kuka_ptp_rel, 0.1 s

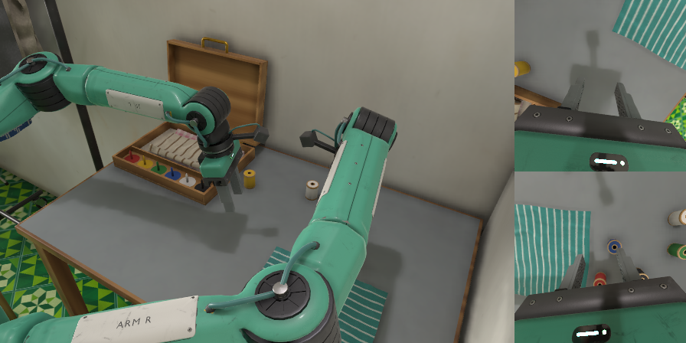R joints 111 51 -107 69 -62 96 -96, 663 -408 115, -11 25 -96, 91 41 0, 51. L joints 108 -10 -96 65 -72 77 8, 585 -232 113, 9 -19 -98, -91 -41 0, 49. Torso joints 457. Base. Camera 115 -673 676, 62 49 -61, 62 -78 0

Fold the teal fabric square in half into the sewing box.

SET_base({forward 0.0, left 0.0, turn_left -3.04})
